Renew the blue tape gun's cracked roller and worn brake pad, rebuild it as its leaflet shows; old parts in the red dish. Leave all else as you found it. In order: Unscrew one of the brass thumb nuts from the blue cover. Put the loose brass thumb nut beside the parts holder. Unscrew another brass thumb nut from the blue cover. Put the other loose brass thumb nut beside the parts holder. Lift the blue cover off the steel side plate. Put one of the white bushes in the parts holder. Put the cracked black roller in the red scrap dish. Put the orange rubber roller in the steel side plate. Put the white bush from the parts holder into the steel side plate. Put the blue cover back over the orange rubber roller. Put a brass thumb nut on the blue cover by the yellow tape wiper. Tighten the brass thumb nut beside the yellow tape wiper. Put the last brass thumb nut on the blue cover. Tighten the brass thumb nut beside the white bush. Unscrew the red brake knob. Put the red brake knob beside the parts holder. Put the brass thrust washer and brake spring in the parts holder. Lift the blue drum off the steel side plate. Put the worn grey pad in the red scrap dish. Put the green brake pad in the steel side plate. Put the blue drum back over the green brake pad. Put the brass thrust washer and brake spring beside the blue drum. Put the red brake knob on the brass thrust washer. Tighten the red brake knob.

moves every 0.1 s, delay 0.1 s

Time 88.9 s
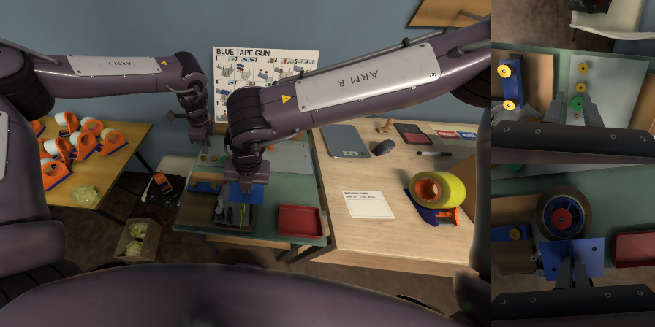C553 R503619311500600500599500489005e567520293 L462624358500600500511500599029e413533307 E506553

R549499529 L510481462e490485488
R549499529 L513491452e491486488
R550499529 L514497448e491492491
R550499530 L515499447e492497494
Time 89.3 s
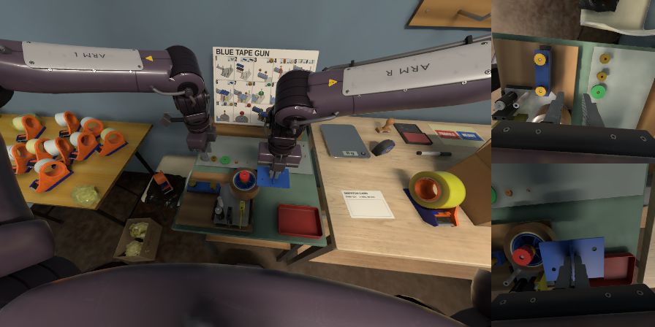C553 R524619325500600500599500489005e582520288 L467617341500600501511499599029e408527302 E506553

R550500530 L515500447e495499496
R550499530 L515500446e498499498
R549499529e515512498 L515500446e502499500
R549499529 L515500448e505498502
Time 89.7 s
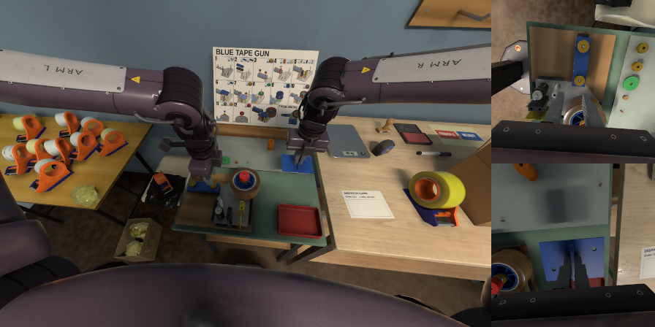C553 R547619338500600500599500489005e591520284 L473617317500600501511499599029e405525299 E506553

R550500529 L513502457e508500505
R548499529e504512505 L510504467e509500506
R542502526e502516508 L505509480
R535506521 L502512492
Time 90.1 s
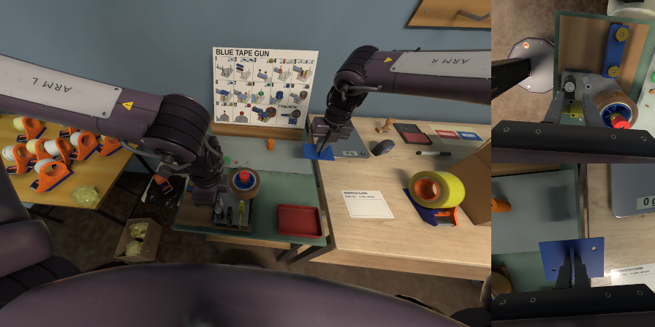C553 R568619351500600500599500489005e595525284 L477619301500600501511499599029e407524300 E506553

R522510513 L500509498
R509513505
R501508500
hold
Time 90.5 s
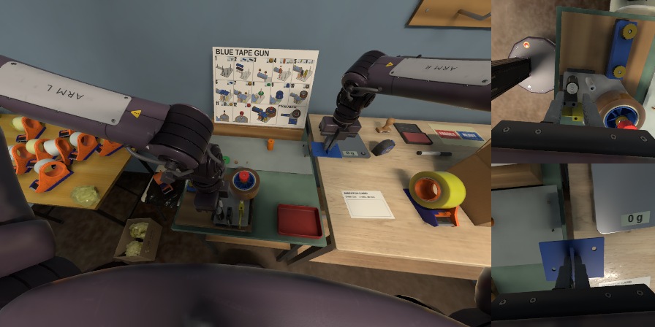C553 R577624356500600500599500489005e595530286 L477622300500600500511500599029e408526302 E506553

L500499498
hold
hold
hold
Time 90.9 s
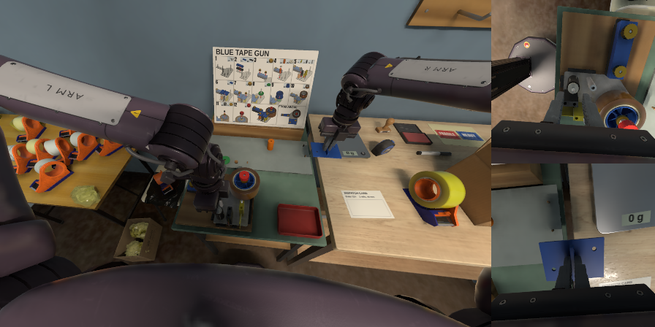C553 R577624356500600501599500489005e595530286 L477622300500600500511500599029e408526302 E506553

R499499499 L499500499
R498499499 L498500499
hold
hold
hold
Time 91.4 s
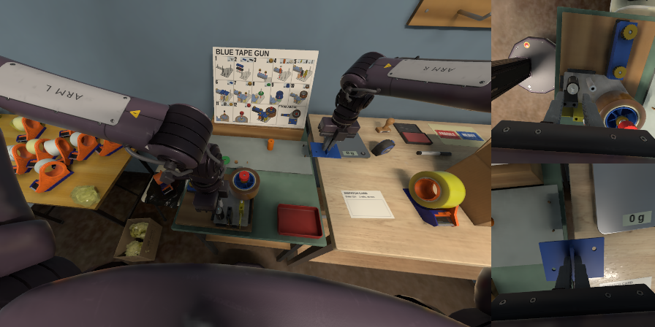C553 R577624356500600500599500489005e595530286 L477622300500600500511500599029e408526302 E506553

L500504499
L500509499
L500516499
L500520499
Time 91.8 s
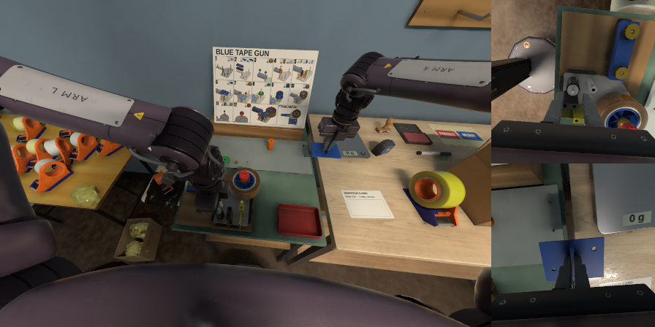C553 R576624356500600500599500489005e595530286 L477624300500600500511500599029e409527303 E506553

L499518499
L499512499
L500505499
hold
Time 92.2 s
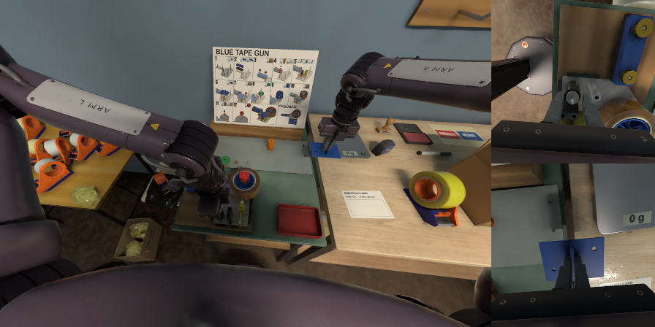C553 R576624356500600500599500489005e595530286 L477631300500600500511500599029e410532305 E506553

hold
L500499499500500500483
hold
hold
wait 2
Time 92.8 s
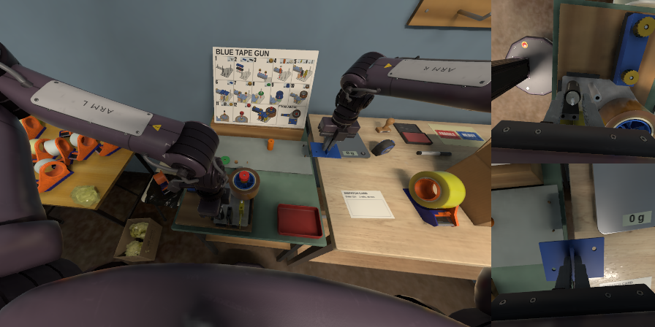C553 R577624356500600500599500489005e595530286 L477632300500600500511500599029e411532306 E506553

hold
hold
hold
L499496499
L499491499
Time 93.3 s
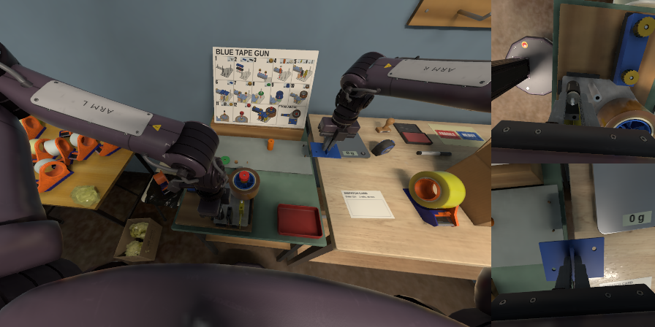C553 R576624356500600500599500489005e595530286 L477632300500600500511500599021e411532306 E506553

L500484498e497489494
L500479500
L501480506
L502485514
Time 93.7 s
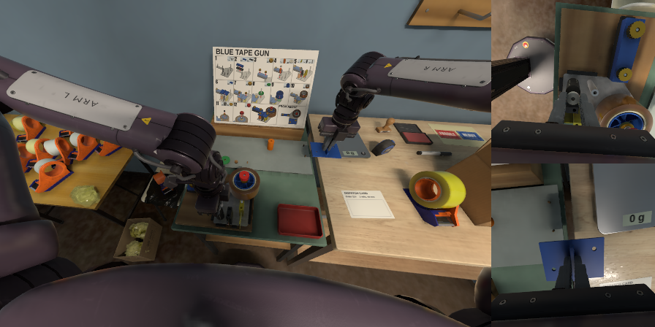C553 R577624356500600500599500489005e595530286 L477625300500600500511500599021e409528303 E506553

L505492529
L508497540
L509500547e515501509
L509500549e519499509
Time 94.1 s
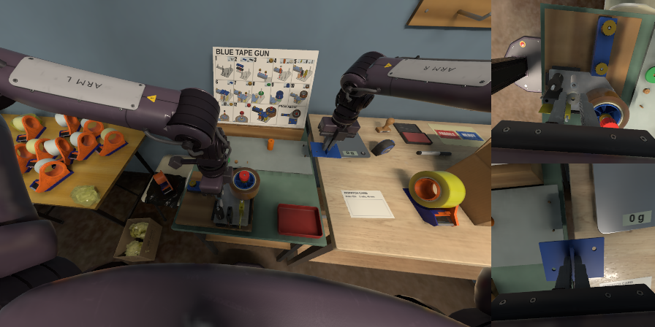C553 R577624356500600501599500489005e595530286 L480621312500600499511501599021e411527304 E506553

L509499549e520499509
L509499549e523502510
L509499549e526503511
R499499498 L509501549e529505511
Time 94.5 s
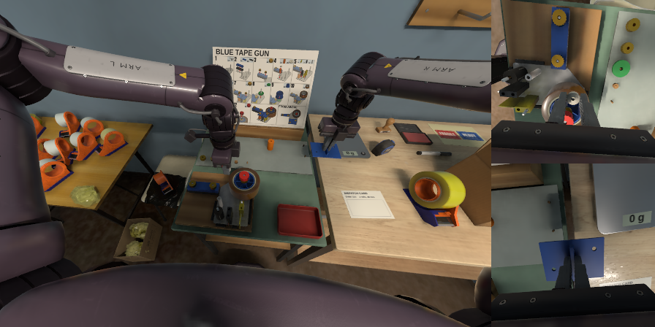C553 R576624356500600501599500489005e595530286 L484621334500600499511501599021e420527307 E506553

L509506547e531508511
L507513542
L505524530
L503532518
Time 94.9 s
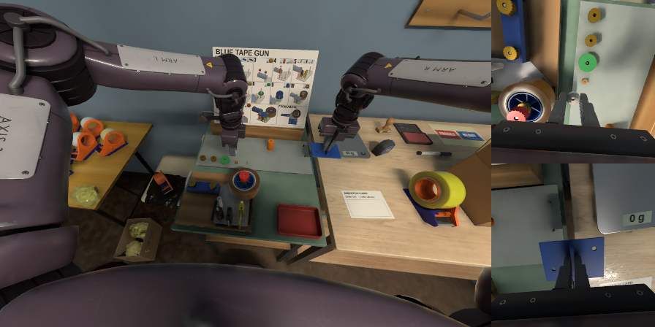C553 R576624356500600501599500489005e595530286 L488624355500600499511501599021e433530311 E506553

L500527507
L500517500
L499508498
hold
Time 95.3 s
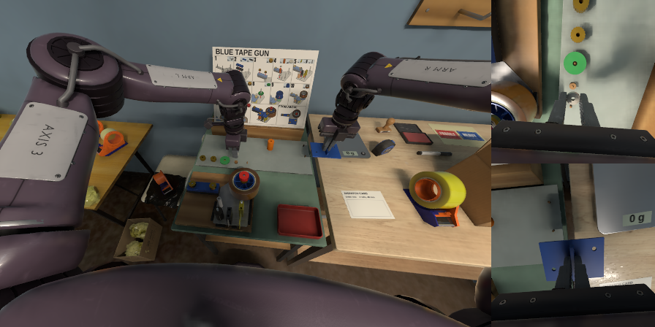C553 R576624356500600500599500489005e595530285 L489636360500600500511500599021e437537314 E506553

hold
hold
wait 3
L498499498
hold
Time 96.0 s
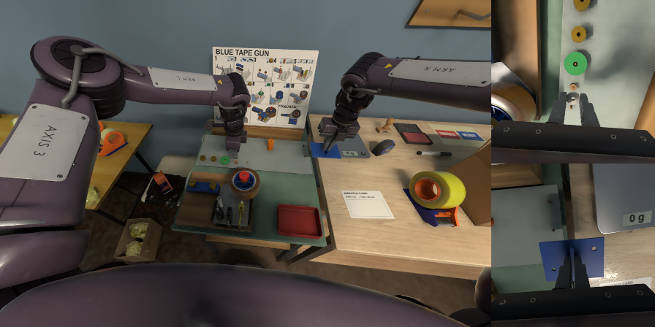C553 R576624356500600500599500489005e595530286 L489636360500600500511500599021e437538314 E506553

L499499499
hold
hold
L499505499
L499511499
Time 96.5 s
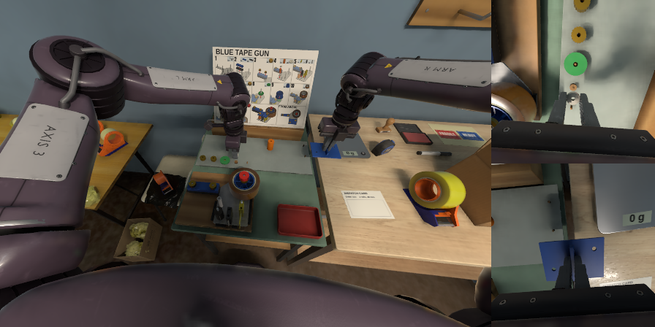C553 R576624356500600500599500489005e595530286 L489636360500600500511500599021e437537314 E506553

L499517499
L498521499
L499517499
L499511498
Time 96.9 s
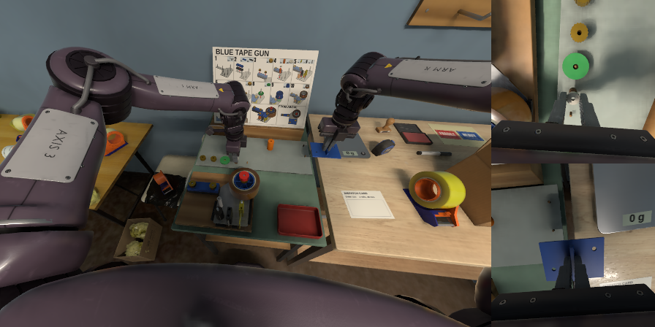C553 R576624356500600501599500489005e595530286 L489644360500600500511500599021e438542315 E506553

L499505498
hold
hold
L499499499500500500514
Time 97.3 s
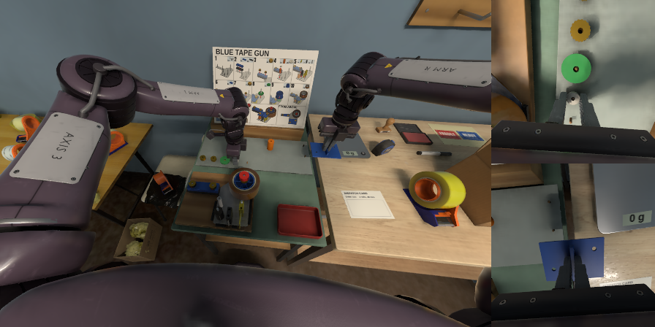C553 R576624356500600501599500489005e595530286 L489647360500600500511500599021e438544316 E506553

L499499499500500500510
hold
hold
hold
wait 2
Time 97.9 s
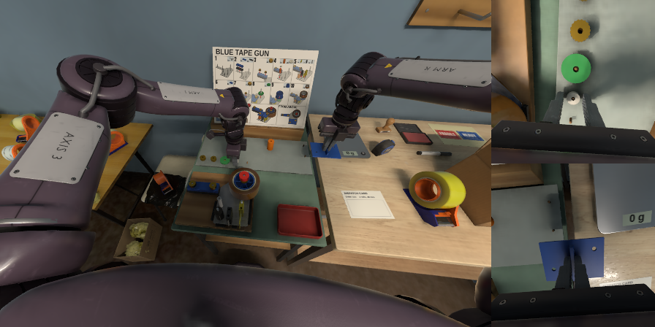C553 R576624356500600500599500489005e595530286 L489647360500600500511500599031e438544316 E506553

hold
L499495499
L499488499e502491498
L499474498
L499460496
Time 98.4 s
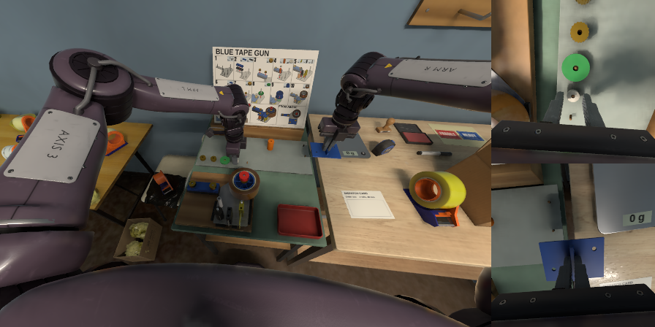C553 R576624356500600500599500489005e595530285 L489643360500600500511500599031e438541315 E506553

L497452488
L495452479500500500505
L493460466
L491472454e474482487
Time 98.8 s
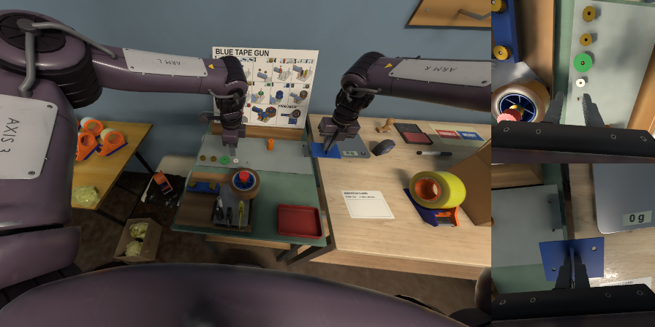C553 R576624356500600500599500489005e595530286 L488623354500600501511499599031e432530311 E506553

L489484447e472488487
L489494444e473495489
L489499443e475499490
L489500443e478500490
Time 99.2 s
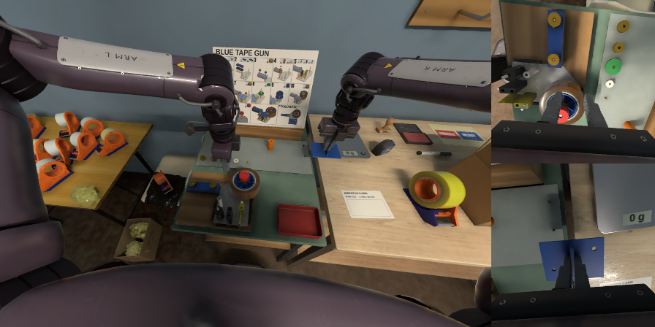C553 R576624356500600500599500489005e595530286 L483617331500600501512499599036e419525306 E506553

L489500443e481500491
L490500444e484501492
L491502452e489503495
L493505463e493503498
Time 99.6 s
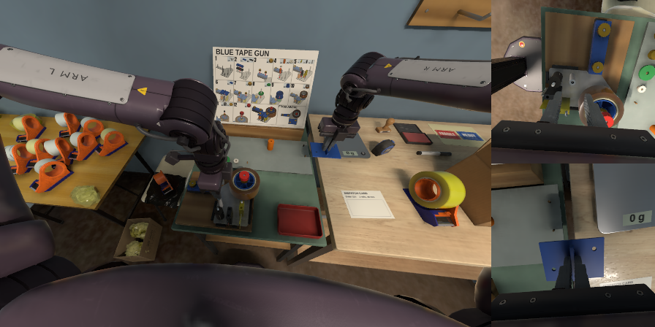C553 R576624356500600500599500489005e595530286 L478617308500600501512499599036e409524301 E506553

L497510478e499504502
L499513491
L499509497
hold
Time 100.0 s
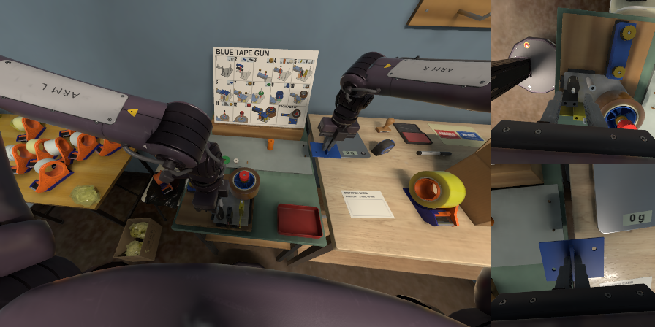C553 R576624356500600500599500489005e595530286 L477621300500600500511500599036e408526301 E506553

hold
hold
L500505498
L500513499
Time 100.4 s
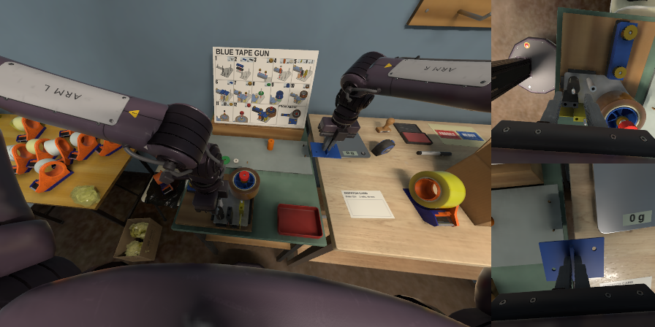C553 R576624356500600501599500489005e595530286 L477622300500600500511500599036e408526302 E506553

L500522499
L500527499
L499523499
L499515499
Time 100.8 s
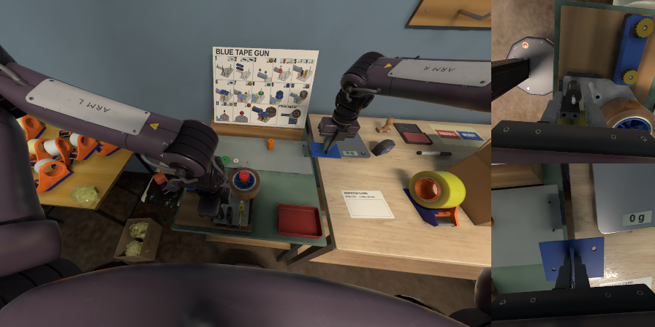C553 R576624356500600500599500489005e595530286 L477632300500600500512500599036e410531305 E506553

L500507498
L500502498
hold
L499499499500500500483
hold
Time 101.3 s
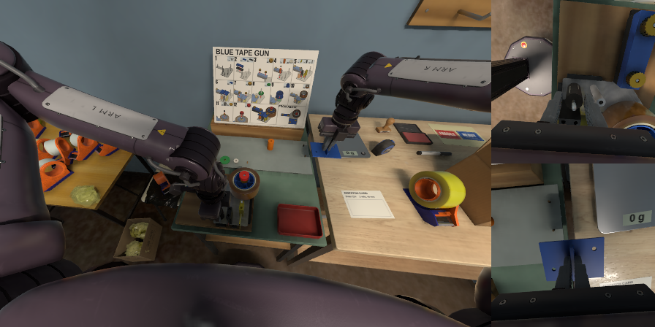C553 R576624356500600501599500489005e595530286 L477635300500600500512500599036e411534307 E506553

hold
hold
hold
L500500499
hold
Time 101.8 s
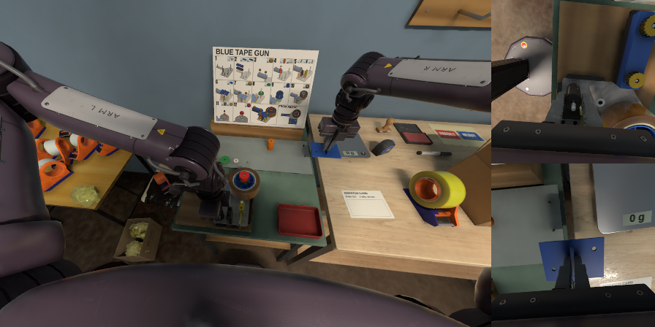C553 R576624356500600500599500489005e595530286 L477635300500600500512500599027e411534307 E506553

hold
L500499499500500500490
hold
L500496499e499495499
L499490499
L499480499
L500470499
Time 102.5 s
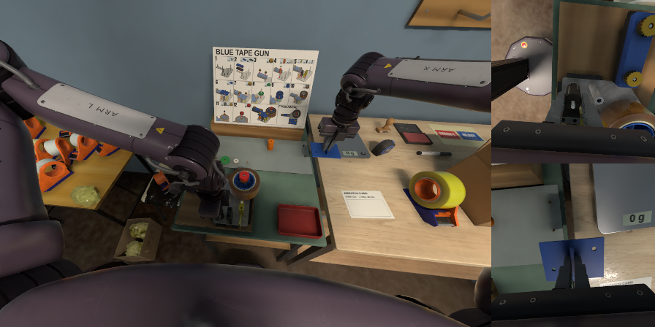C553 R576624356500600500599500489005e595530286 L477633300500600500512500599026e411532306 E506553

L500465499
L499464498
L504469498e498484491
L512479499e509486498
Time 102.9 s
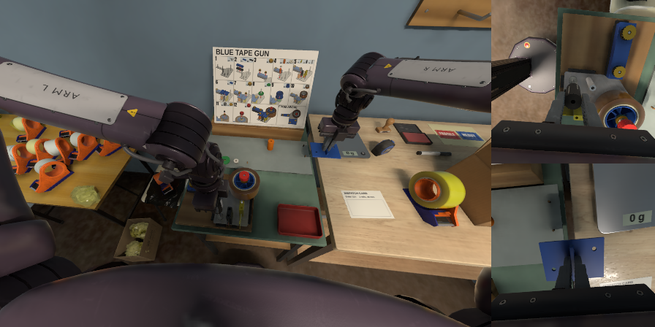C553 R576624356500600500599500489005e595530286 L477619300500600500512500599026e407526301 E506553

L525488499e524490508
L540495498e540493516
L549499497e550495517
L553500497e553497514
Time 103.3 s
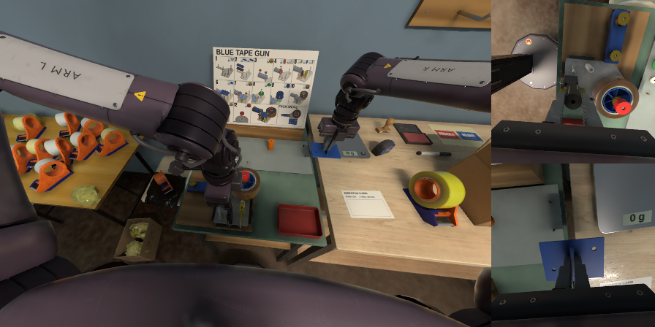C553 R577624356500600500599500489005e595530286 L488613299500600500511500599026e418520303 E506553

L554499497e553499510
L553499496e553500506
L552500496e551502502
L551502497501501499500e550504498
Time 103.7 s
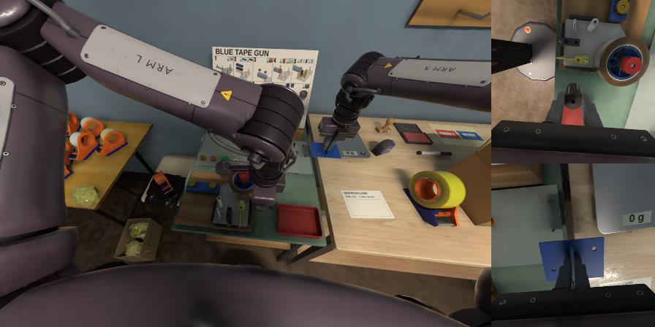C553 R576624356500600500599500489005e595530286 L511612298499600500511500599026e442519307 E506553

L544510498e543508498
L531521499500500499500e533514500
L517525499
L505521499
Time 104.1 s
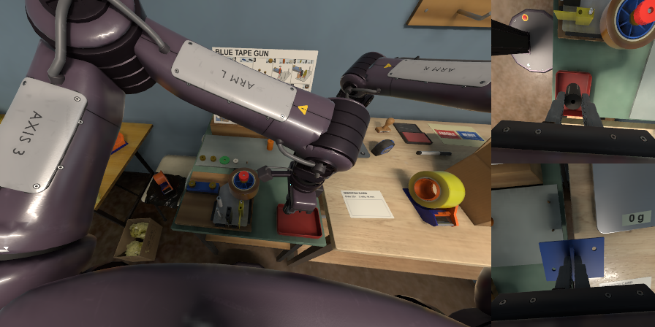C553 R576624356500600501599500489005e594530286 L531617297499600500512500599026e461522306 E506553

L499513499
L498505500
hold
hold
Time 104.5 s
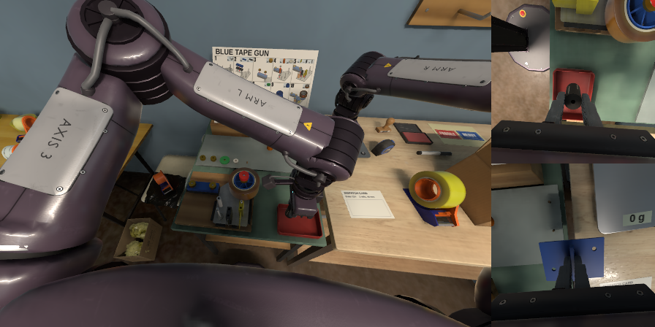C553 R576624356500600500599500489005e595530286 L533624297500600500512500599026e464526307 E506553

hold
L499504499
L499510499
L499519499
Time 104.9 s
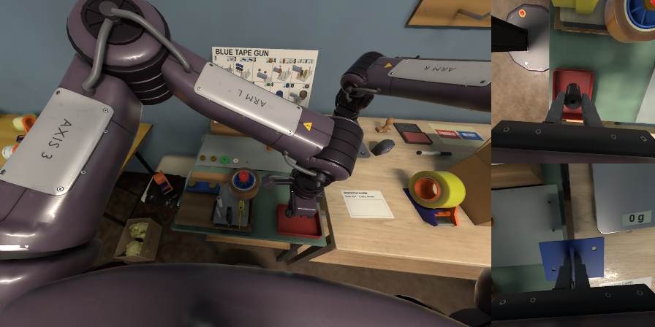C553 R576624356500600501599500489005e595530286 L533625297500600500512500599026e464527307 E506553

R499499499 L499525499
L499526499
L500523499e507512502
L499517499e505508501
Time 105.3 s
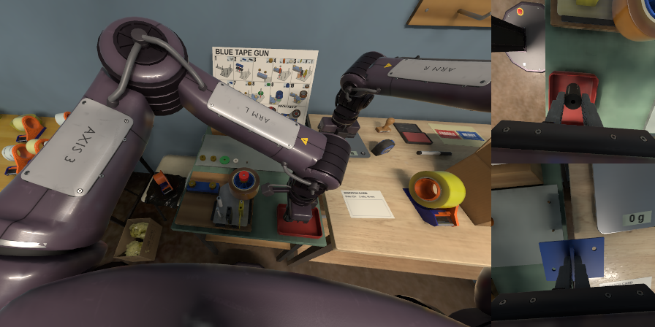C553 R576624356500600500599500489005e595530286 L533635297500600500512500599026e467532308 E506553

L499510498
L498504499
hold
L499499499
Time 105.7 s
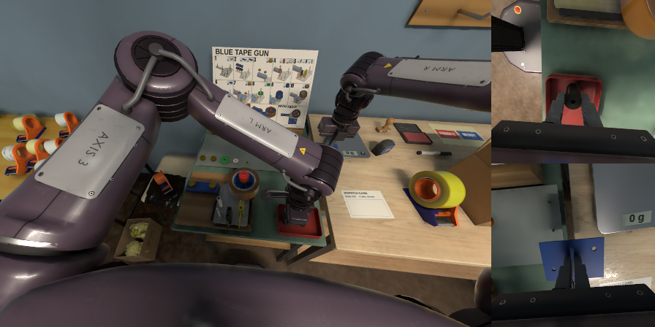C553 R576624356500600500599500489005e595530286 L533640297500600500512500599026e469535309 E506553

hold
L499499499500499500515
L499499499500499500508
hold
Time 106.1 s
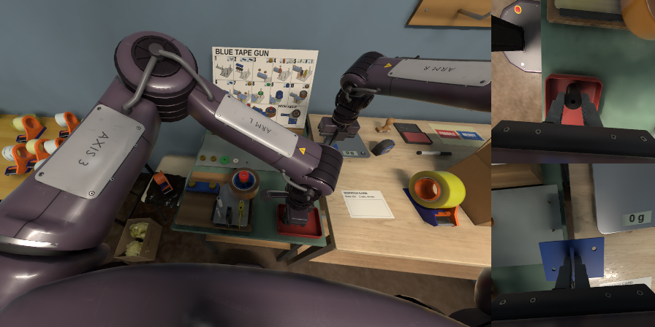C553 R576624356500600500599500489005e595530286 L533640297500600500511500599027e469535309 E506553

hold
hold
hold
hold
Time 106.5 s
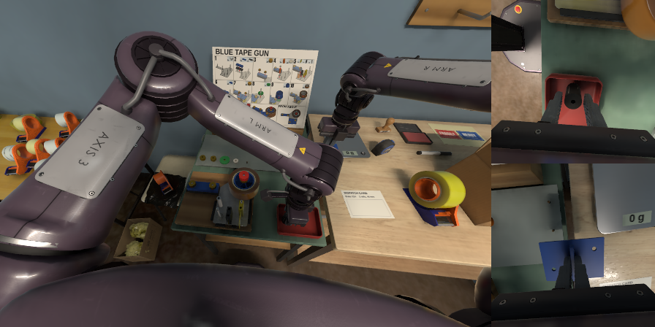C553 R576624356500600500599500489005e595530286 L533640297500600500511500599034e469535309 E506553

hold
L499498499
L499495499
L499490499
L498484500500501500507
L498475505500505500500
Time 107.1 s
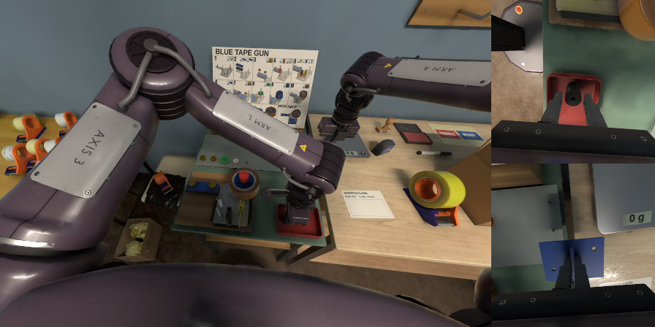C553 R576624356500600500599500489005e595530286 L533637297500600500511500599034e468534309 E506553

L497469513501510501500
L496475528501520503500e498478491
L495486542501530504500e505482490
L494495550502536504500e508486490
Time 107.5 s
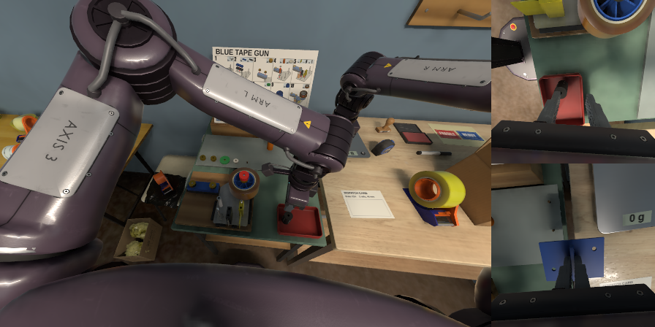C553 R576624356500600501599500489005e595530286 L532626307497600501535500594041e466526306 E506553

L493499553503538504500
L493499554504539504500
L494498554504540503500e505508502
L494498554505540502500e498518511
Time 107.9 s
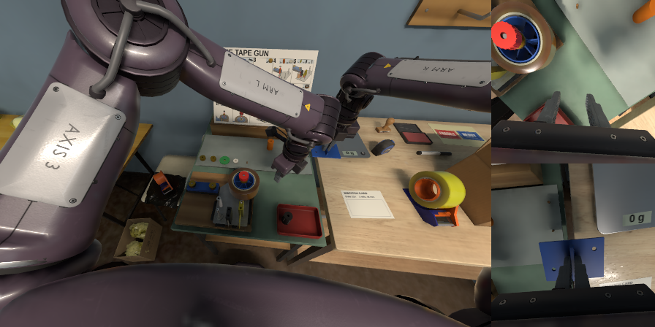C553 R576624356500600500599500489005e594530286 L530626331493599508581500559041e470521302 E506553

L494499555505539501500e494522514
L494500555506539501500e493523513
L494500553506539500500e493520511
L496499552506539499500e494520510
